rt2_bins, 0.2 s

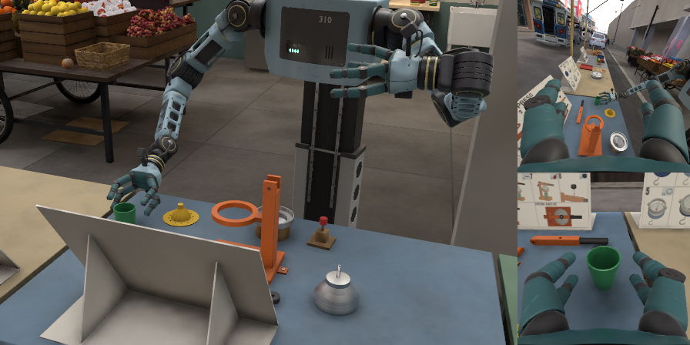R 550 -302 70, 92 19 -34, 21 -98 0, 77, tips 19 -46 131, 19 48 132, -19 48 132, -19 -48 132. L 546 244 494, 10 -99 -7, -97 -12 19, 112, tips 19 66 131, 19 -66 131, -19 -66 131, -19 66 131. Base. Camera 1520 564 719, -82 -42 -40, -47 88 3

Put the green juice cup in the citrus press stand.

0 136 130 118 128 128 128 101 128 130 128 128 123 128 128 123 128 128 133 128 128 128 128 128 128 128 0 128 128 128 128 128 128 128 128 128 128 128 128 128 128 128
